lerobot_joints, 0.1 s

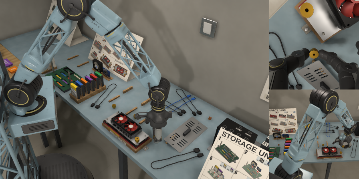R joints 19 32 -8 111 7 38 -109, 614 -262 60, 0 0 -100, 22 98 0, 17, tips 0 -22 176, 30 102 173, 0 19 178, -30 102 173. Torso joints 435. Base. Camera 275 -1038 983, 23 76 -61, 96 -28 0
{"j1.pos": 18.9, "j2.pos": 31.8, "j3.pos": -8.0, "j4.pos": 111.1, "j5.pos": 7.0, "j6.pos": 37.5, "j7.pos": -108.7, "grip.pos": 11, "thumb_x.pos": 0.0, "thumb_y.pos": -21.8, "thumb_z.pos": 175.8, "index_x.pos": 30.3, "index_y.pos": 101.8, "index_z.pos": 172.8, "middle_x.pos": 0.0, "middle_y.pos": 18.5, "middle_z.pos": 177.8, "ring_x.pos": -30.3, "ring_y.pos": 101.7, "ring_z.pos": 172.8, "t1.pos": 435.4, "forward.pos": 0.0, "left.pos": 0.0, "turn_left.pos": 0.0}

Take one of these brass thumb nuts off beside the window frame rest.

{"j1.pos": 19.7, "j2.pos": 34.7, "j3.pos": -7.5, "j4.pos": 108.5, "j5.pos": 7.3, "j6.pos": 36.9, "j7.pos": -109.0, "grip.pos": 1, "thumb_x.pos": 0.0, "thumb_y.pos": -18.6, "thumb_z.pos": 174.6, "index_x.pos": 30.3, "index_y.pos": 105.8, "index_z.pos": 170.8, "middle_x.pos": 0.0, "middle_y.pos": 13.1, "middle_z.pos": 175.8, "ring_x.pos": -30.3, "ring_y.pos": 105.0, "ring_z.pos": 171.6, "t1.pos": 435.6, "forward.pos": -0.1, "left.pos": 0.0, "turn_left.pos": 0.0}
